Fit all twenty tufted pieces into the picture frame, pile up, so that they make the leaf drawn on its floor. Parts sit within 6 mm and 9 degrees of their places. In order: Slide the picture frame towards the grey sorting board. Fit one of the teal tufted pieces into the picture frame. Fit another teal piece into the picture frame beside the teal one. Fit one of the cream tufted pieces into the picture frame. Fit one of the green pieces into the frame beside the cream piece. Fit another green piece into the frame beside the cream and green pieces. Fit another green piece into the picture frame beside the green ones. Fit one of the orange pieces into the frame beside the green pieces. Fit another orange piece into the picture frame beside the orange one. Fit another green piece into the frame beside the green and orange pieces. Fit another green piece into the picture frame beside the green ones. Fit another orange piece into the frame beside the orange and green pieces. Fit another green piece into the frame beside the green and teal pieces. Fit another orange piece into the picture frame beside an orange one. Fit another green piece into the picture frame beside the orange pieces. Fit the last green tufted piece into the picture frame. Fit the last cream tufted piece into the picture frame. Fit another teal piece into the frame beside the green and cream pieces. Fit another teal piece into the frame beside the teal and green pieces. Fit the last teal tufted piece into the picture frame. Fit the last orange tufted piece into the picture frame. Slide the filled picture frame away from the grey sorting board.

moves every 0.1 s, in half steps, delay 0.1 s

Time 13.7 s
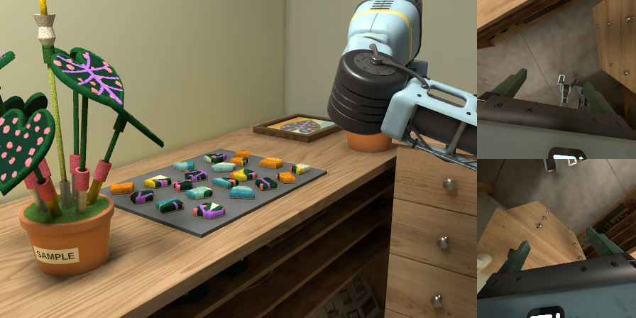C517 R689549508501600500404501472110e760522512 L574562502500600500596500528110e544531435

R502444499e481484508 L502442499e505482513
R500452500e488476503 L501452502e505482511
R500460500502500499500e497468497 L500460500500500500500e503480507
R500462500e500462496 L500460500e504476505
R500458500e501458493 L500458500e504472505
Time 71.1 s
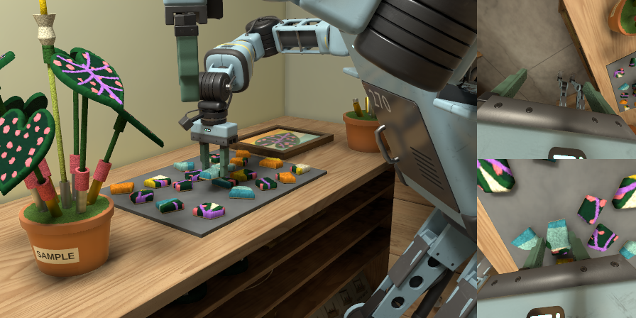C517 R485603563500600501416500555046e521523626 L482527413500600500488500599110e541506376

R555480605500452500500
R558484610500452500500
R558486612502452499500
R561490613502452499500
R560496612502452499500
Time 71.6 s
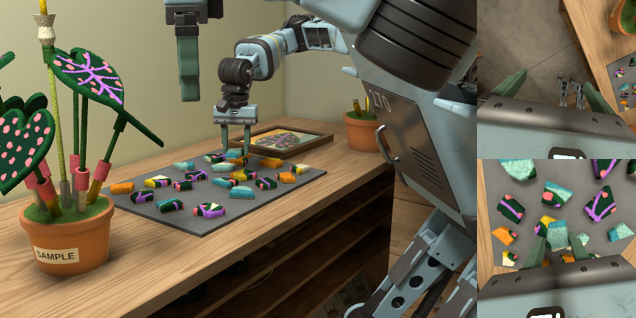C517 R499598590500600500401500514046e551523644 L483527413500600500488500599110e541506376

R558500612502452499500
R559504614502452499500e626512507 Le499500498
R559508614502452499500e620514497
R560512610500452500500e606506489
R558516610502452499500e587498486
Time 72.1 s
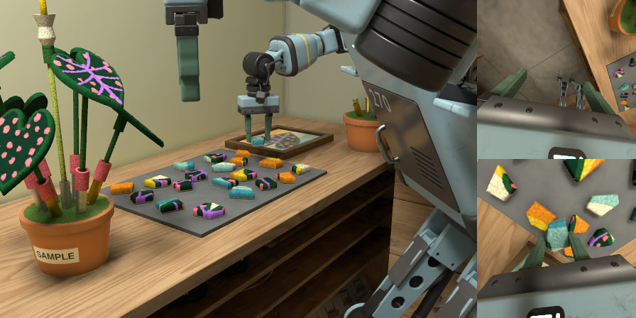C517 R516598620500600500404500471046e585525648 L483527413500600500488500599110e541506376

R555518605502452499500e569496485
R547518589502454499500e555498486
R537516569502456499500e535498490
R523514547502464499500e519498494
R513510527500474500500
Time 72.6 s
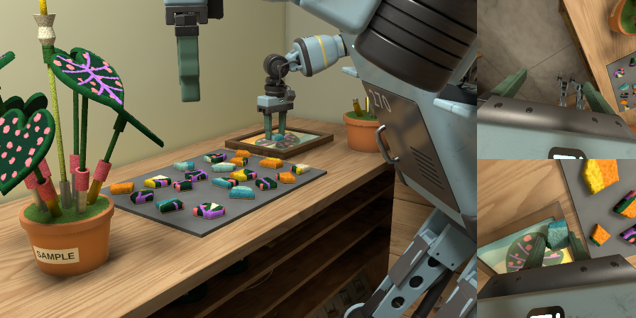C517 R529602645500600500425500434046e603525645 L483527413500600500488500599110e541506376

R507506512500486500500
hold
hold
hold
R499506498499502498500
R500514496
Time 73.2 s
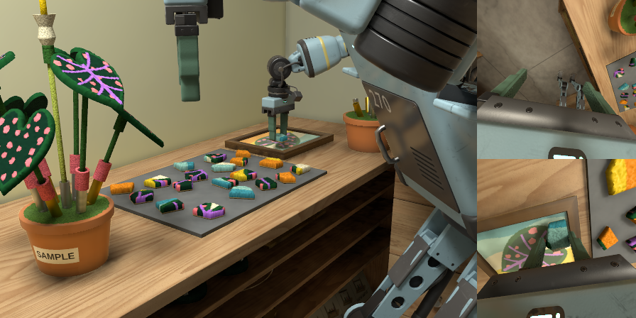C517 R531604649500600500434500425046e604525644 L483527413500600500488500599110e541506376

R500520496
R501522497
R500522500497500503500
R500518500494500507500
R500512496494500507500
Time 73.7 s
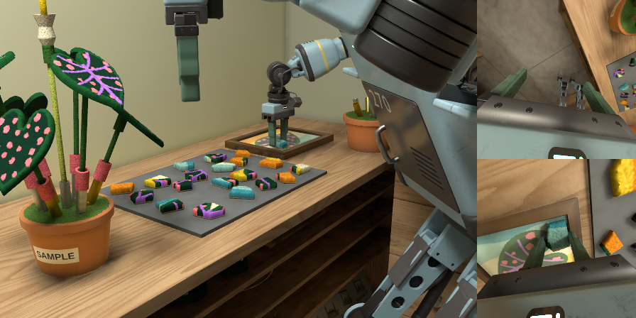C517 R531609648500600499433499426046e603525645 L483527413500600500488500599110e541506376

R501506491495500504500
R501502491
R500500494500500500518
Re502506499
hold
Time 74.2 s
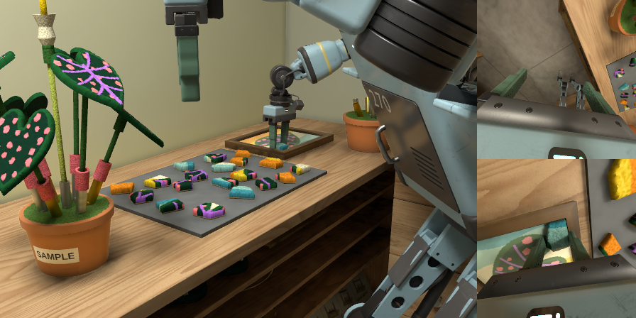C517 R531610647497600495433494426046e604525644 L483527413500600500488500599110e541506376

hold
hold
hold
R500492500
R500484500
R502476499
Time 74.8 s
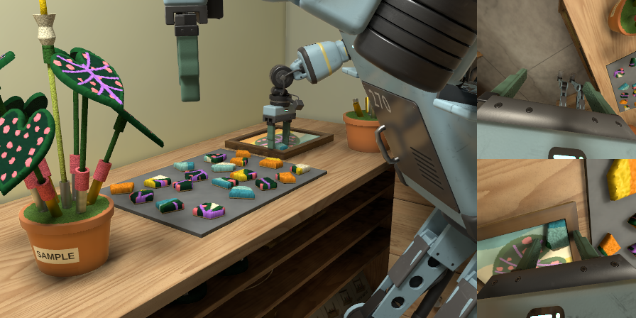C517 R531610646497600496433495426064e604526644 L483527413500600500488500599110e541506376

R499472498500502500503
R494478490500512500500
R487486479500526500500e496504502
R481486464499538498500e491506504
R473484450499548498500e479508506
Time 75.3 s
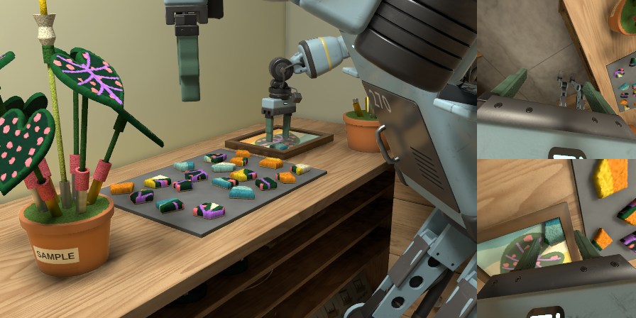C517 R530604644496600496426495432067e605525644 L483527413500600500488500599110e541506376

R465484434499552498500
R458484422500554500500
R455486417500554500500
R455488417499556498500
R456490418499556498500e418502512
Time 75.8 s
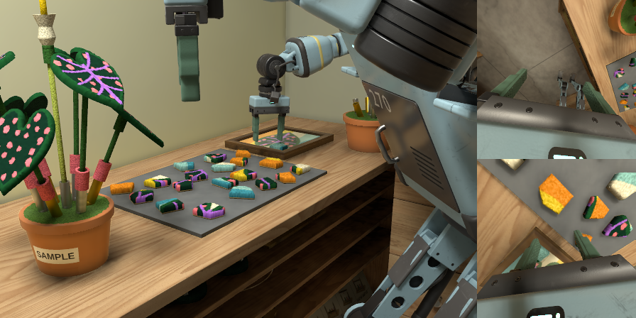C517 R522600629496600498405496469067e595525647 L483527413500600500488500599110e541506376

R455494417499554498500e413502505
R457496416499554498500
R455498417499554498500
R457504416497554499500
R457504416497556499500
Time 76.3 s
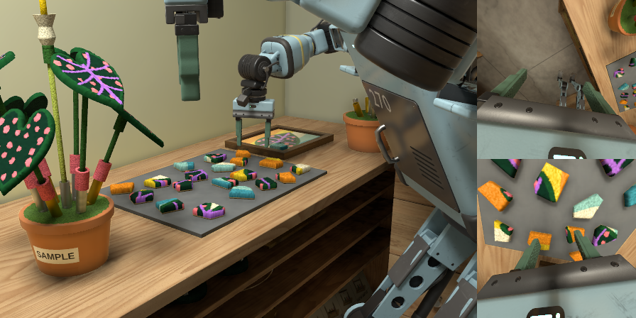C517 R509598604498600501403498523067e570524648 L483527413500600500488500599110e541506376

R457506416499556498500
R455510417499554498500
R456514418497554499500e399490459
R460514421497554499500e408492455
R465512434498552501500e424494455
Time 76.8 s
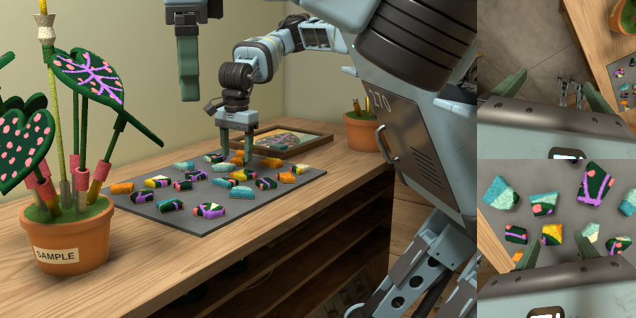C517 R498600584500600501423499563067e541522640 L483527413500600500488500599110e541506376

R475514448498548501500e444504462
R482510466498540501500e467506477
R490508480497528499500e481504486
R494504491499514498500
R498502496500504500500
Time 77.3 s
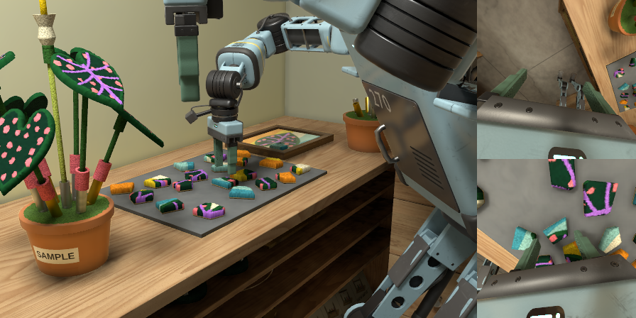C517 R490604570500600500457500590067e527522632 L483527413500600500488500599110e541506376

hold
hold
R503512503500504500500
R505526502
R505532502502504499500
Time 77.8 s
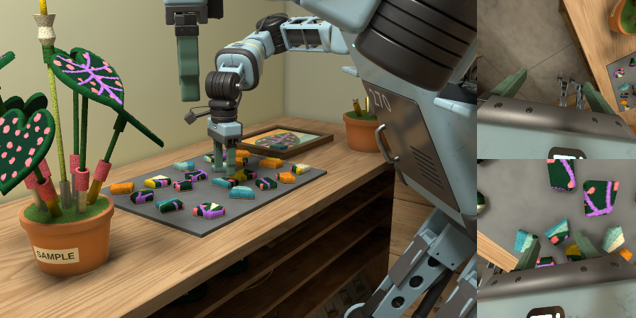C517 R490605569500600500460500592067e527523631 L483527413500600500488500599110e541506376

R503530501
R500524500500500500500
R498516501
hold
hold
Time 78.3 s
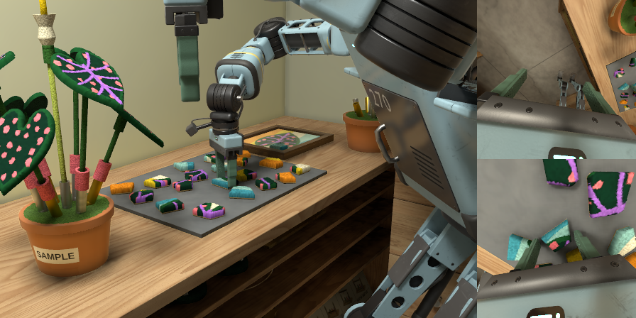C517 R491612570501600501462500592067e526525630 L483527413500600500488500599110e541506376

R501500497500500500497
hold
R500500500500500500497
hold
R500500500500500500497
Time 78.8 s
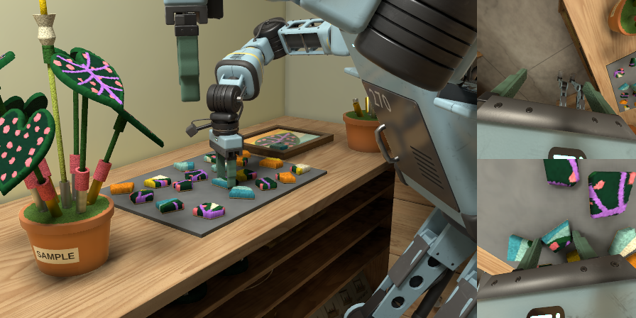C517 R491612570500600501462500592061e526526630 L483527413500600500488500599110e541506376

hold
R500500500500500500497
hold
R500500500500500500497
hold
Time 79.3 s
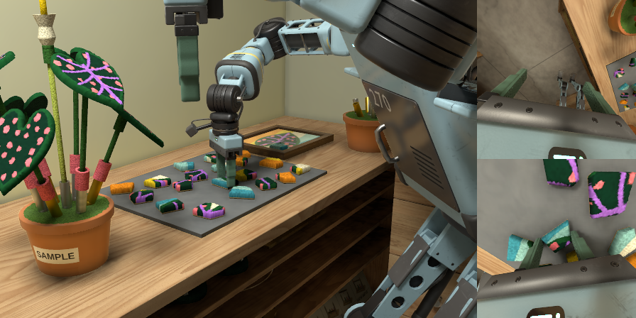C517 R491612570500600501462500592055e526526630 L483527413500600500488500599110e541506376

hold
hold
hold
hold
R500498500
R500492500
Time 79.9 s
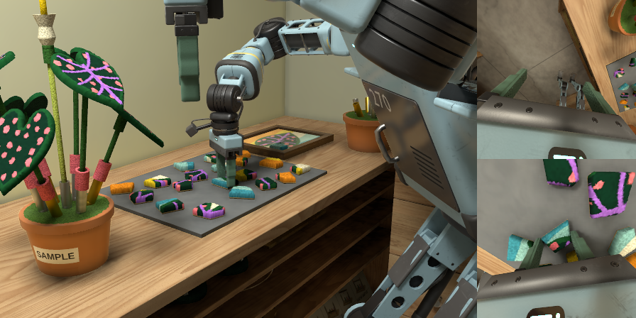C517 R491612570500600501462500592055e526525630 L483527413500600500488500599110e541506376

R500484500
R500476500
R500470500500500500497
R500472500
R500478500500500500497
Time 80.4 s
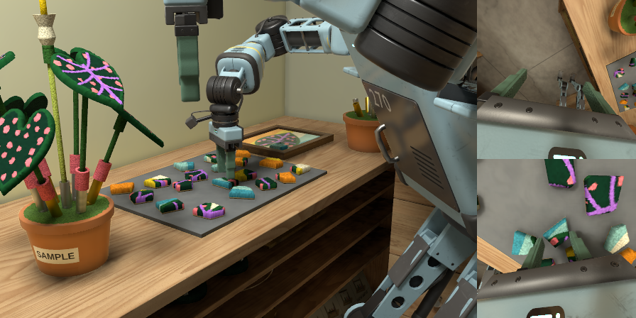C517 R491606569500600501461500592050e527524631 L483527413500600500488500599110e541506376

hold
hold
hold
R500498500500500500521
hold
hold
